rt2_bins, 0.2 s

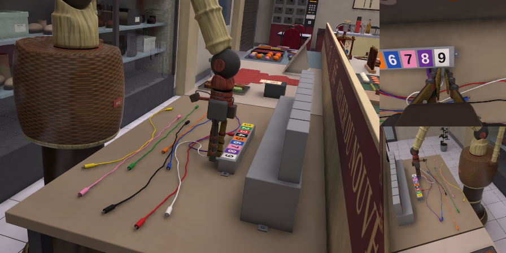R 612 -148 41, -3 1 -100, 0 -100 -1, 10. Base. Camera 839 -1136 486, -28 90 -34, 94 32 7

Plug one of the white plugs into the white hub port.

0 120 128 126 128 128 128 254 128 128 128
